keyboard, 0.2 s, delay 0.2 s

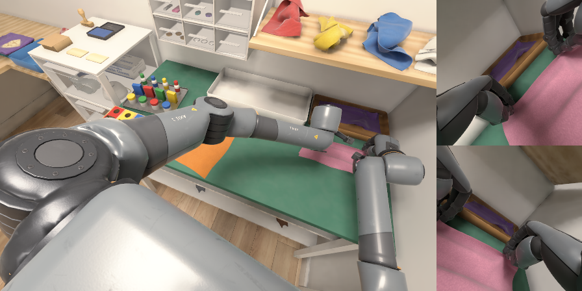R 537 570 361, 19 94 30, 51 -35 79, 0, tips 16 50 120, 24 54 124, 6 56 125, -13 49 121. L 393 596 445, 2 100 2, -61 3 -79, 0, tips 16 -46 121, 24 -57 124, 6 -56 123, -13 -52 121. Base. Camera 611, 0 83 56, 100 0 0

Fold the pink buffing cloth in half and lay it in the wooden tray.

L> a1 r7 i2 l1
